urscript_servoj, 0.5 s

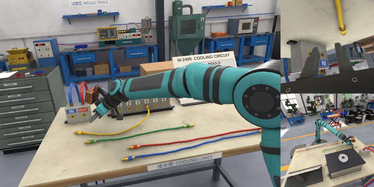R joints -27 18 89 39 36 -55, 836 480 922, 41 62 -67, -84 55 0, 30. Camera -12 447 1344, 91 -22 -36, -27 -96 -7
servoj([-0.4625, 0.3081, 1.5581, 0.6883, 0.6280, -0.9654])
rq_move(185)

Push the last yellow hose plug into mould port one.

servoj([-0.4665, 0.3186, 1.5442, 0.7138, 0.6526, -1.0038])
